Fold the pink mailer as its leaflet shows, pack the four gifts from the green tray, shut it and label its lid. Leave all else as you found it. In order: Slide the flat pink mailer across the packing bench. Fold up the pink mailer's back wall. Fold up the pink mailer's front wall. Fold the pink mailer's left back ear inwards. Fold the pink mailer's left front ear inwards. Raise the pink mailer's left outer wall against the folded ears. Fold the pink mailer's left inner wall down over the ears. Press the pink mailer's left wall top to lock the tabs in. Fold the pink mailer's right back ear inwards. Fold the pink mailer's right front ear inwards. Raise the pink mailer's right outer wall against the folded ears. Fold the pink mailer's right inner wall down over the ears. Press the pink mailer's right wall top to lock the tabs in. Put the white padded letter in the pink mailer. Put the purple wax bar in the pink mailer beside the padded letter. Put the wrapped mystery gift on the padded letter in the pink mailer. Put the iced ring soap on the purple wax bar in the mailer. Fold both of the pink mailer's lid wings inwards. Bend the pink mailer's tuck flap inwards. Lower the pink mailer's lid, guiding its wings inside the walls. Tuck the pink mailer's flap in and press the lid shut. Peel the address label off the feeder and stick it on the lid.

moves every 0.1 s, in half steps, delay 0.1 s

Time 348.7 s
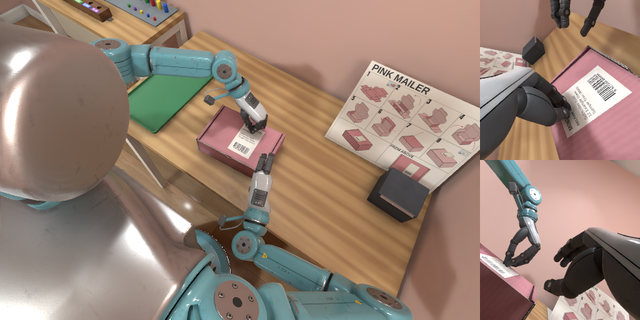C563 R528653322522547586512412545040t515520624i521574626m504574625e567617228 L516664362501600500413500550000t515457624i522449625m504452624e425609373

R597484472500484500500 L476486463
R591484470500486500500 L462490435
R558490481500492500500 L457500428
L462506437e473498510
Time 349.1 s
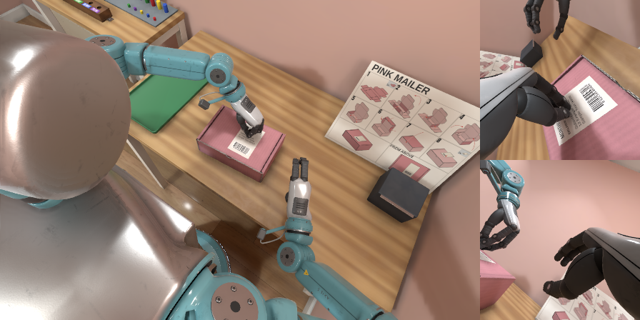C563 R547649317513547587506412547041t515519624i521575626m504575625e568604214 L510662353500600501413500550000t515457624i522449625m504452624e419609375

L476514463
L492520485
L499516496t501494498i499504498m501500500
R500500500 L500500500t501498500i499501500m500499501
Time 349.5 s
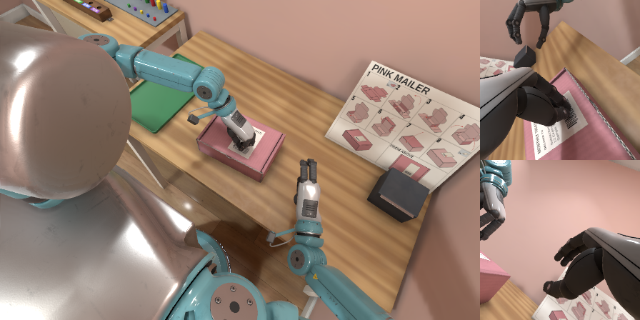C563 R548649317512547587506412547041t515519624i521575626m504575625e568604214 L506665346501600500413500550000t515457624i522449625m504452624e417609376

L498470502t501494498i499504498m500501500
L493438507500498500500t501493498i499506498
L472434526500494500500t501500499i500499499m500495500
L448450546502490498500t501514501i500488501m500486501
